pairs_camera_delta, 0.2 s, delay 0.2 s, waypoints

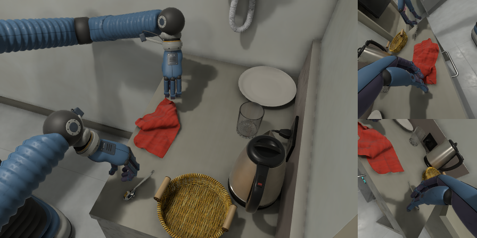R -173 148 901, -4 64 77, 100 2 4, 20, tips 15 24 144, 23 59 142, 6 59 142, -11 60 137. L -32 -104 1119, 0 60 80, -7 -80 60, 22, tips 15 -23 145, 23 -61 142, 6 -61 142, -10 -61 138. Camera 1613, -1 -64 -77

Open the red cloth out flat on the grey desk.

R: position x=-5 y=+11 z=-10 rotation rx=-0.1 ry=-0.1 rz=+0.2 grip=-1 thumb thumb_x=+0 thumb_y=+0 thumb_z=+0 index index_x=+1 index_y=+0 index_z=+0 middle middle_x=+0 middle_y=+0 middle_z=+0 ring ring_x=+0 ring_y=+0 ring_z=+0 | L: position x=-16 y=+20 z=-17 rotation rx=-0.3 ry=-10.1 rz=-12.8 grip=-2 thumb thumb_x=+1 thumb_y=+0 thumb_z=+0 index index_x=+0 index_y=+1 index_z=-1 middle middle_x=+0 middle_y=+2 middle_z=+0 ring ring_x=+0 ring_y=+1 ring_z=+0
